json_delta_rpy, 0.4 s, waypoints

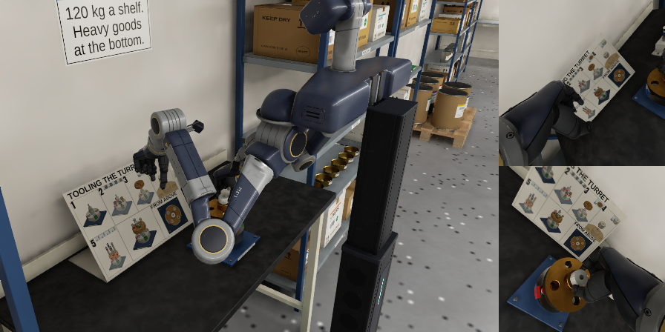R 361 87 190, 0 1 -100, 99 15 0, 17, tips 16 25 125, 15 70 125, 7 45 63, -10 43 56, -22 41 51. L 405 331 341, 0 0 -100, -97 26 0, 24, tips 15 -19 125, 15 -74 125, 6 -43 74, -10 -40 66, -21 -39 60. Base. Camera -391 1029 892, 51 -74 -44, -81 -58 2

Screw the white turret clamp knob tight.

{"right": {"position": {"x": 1.5, "y": -1.4, "z": -0.5}, "rotation": {"roll": -0.4, "pitch": -0.1, "yaw": 6.8}, "grip": 0.21, "thumb": {"thumb_x": 0.2, "thumb_y": -2.3, "thumb_z": 0.3}, "index": {"index_x": 0.2, "index_y": 2.7, "index_z": 0.1}, "middle": {"middle_x": 0.0, "middle_y": -0.8, "middle_z": 0.8}, "ring": {"ring_x": 0.2, "ring_y": -0.1, "ring_z": 0.0}, "little": {"little_x": 0.5, "little_y": 0.0, "little_z": 0.0}}, "left": {"position": {"x": 0.0, "y": -0.6, "z": -0.3}, "rotation": {"roll": -0.1, "pitch": 0.0, "yaw": -0.1}, "grip": 0.26, "thumb": {"thumb_x": 0.1, "thumb_y": 0.6, "thumb_z": -0.1}, "index": {"index_x": -0.1, "index_y": 0.2, "index_z": 0.0}, "middle": {"middle_x": -0.4, "middle_y": -0.4, "middle_z": -0.7}, "ring": {"ring_x": 0.0, "ring_y": 0.0, "ring_z": 0.1}, "little": {"little_x": 0.3, "little_y": 0.0, "little_z": 0.0}}, "base": {"forward": 0.6, "left": 0.0, "turn_left": 0.0}}
